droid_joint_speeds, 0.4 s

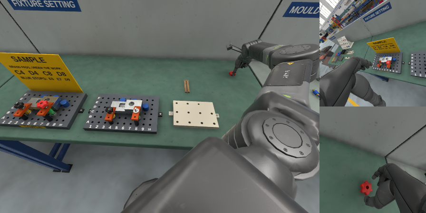R joints 93 83 -125 41 92 -37 38, 301 -865 38, 0 0 -100, 34 -94 0, 34, tips 14 13 124, 15 80 125, 6 44 74, -10 40 66, -21 39 60. L joints 120 42 -72 103 87 -104 60, 428 164 430, 0 0 -100, -100 0 0, 96, tips 15 12 123, 21 -106 124, 4 -106 125, -13 -107 122, -28 -104 102. Torso joints 339. Base. Head -38 51. Camera 57 -50 544, 48 -39 -79, -62 -79 1

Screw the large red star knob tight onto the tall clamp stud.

[0.03, 0.03, 0.01, 0.05, -0.08, -0.02, 0.05, 0.65, 0.000, 0.000, 0.000, 0.000, 0.000, 0.000, 0.000, 0.000, 0.000, 0.000, 0.000, 0.000, 0.000, 0.000, 0.000, 0.00, 0.00, 0.00, 0.00, 0.00, 0.00, 0.00, 0.00, 0.000, 0.000, 0.000, 0.000, 0.000, 0.000, 0.000, 0.000, 0.000, 0.000, 0.000, 0.000, 0.000, 0.000, 0.000, 0.000, 0.000, 0.000, 0.000, 0.00, 0.00]
